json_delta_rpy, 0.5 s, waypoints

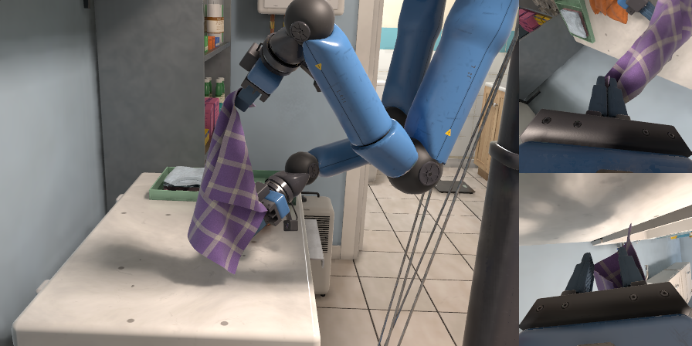R 516 183 83, 63 63 -45, -71 71 0, 41. L 496 194 353, 47 -60 -64, 32 80 -51, 6. Base. Camera 435 1150 502, 3 -96 -29, -100 -4 2

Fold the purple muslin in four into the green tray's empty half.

{"right": {"position": {"x": -1.8, "y": -3.5, "z": 26.7}, "rotation": {"roll": 3.2, "pitch": -2.8, "yaw": 0.4}}, "left": {"position": {"x": -0.1, "y": -0.2, "z": 0.1}, "grip": 0.00}}
